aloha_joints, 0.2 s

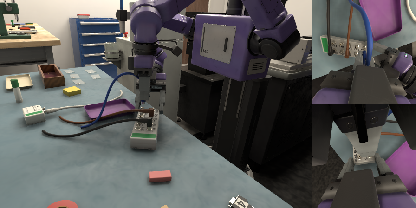R joints 108 4 61 89 65 22 -137, 539 182 831, 40 66 -64, 86 -51 0, 65. L joints 145 -11 -1 86 30 -69 -13, 558 187 884, 0 -1 -100, -52 -85 0, 12. Torso joints 609. Camera 800 707 1115, -43 -80 -41, -89 46 3
[2.522, -0.188, -0.018, 1.503, 0.529, -1.203, -0.226, 0.13, 1.879, 0.074, 1.060, 1.545, 1.133, 0.387, -2.390, 0.69, 0.609]

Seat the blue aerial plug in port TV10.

[2.568, -0.175, -0.020, 1.588, 0.515, -1.162, -0.262, 0.00, 1.870, 0.063, 1.052, 1.535, 1.137, 0.389, -2.394, 0.58, 0.609]
